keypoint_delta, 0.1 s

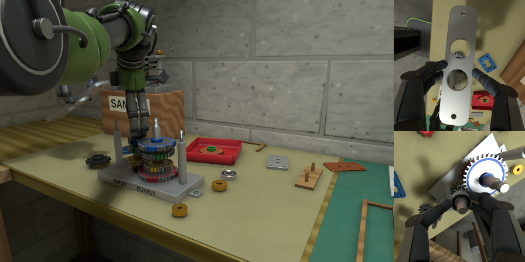R -144 159 623, 3 100 -4, 40 -4 -92, 29, tips 0 -22 143, 12 25 146, -12 25 146. L -313 96 732, 2 100 -4, 39 3 92, 47, tips 0 31 145, 12 -30 146, -12 -35 147. Base. Camera 286, 0 26 97, 100 2 0

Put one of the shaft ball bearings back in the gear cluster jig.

R500503500505499486495500511t500504499i500497499m500497499 L500499501495500485507501513t500474491i500518495m500528493 B500500500
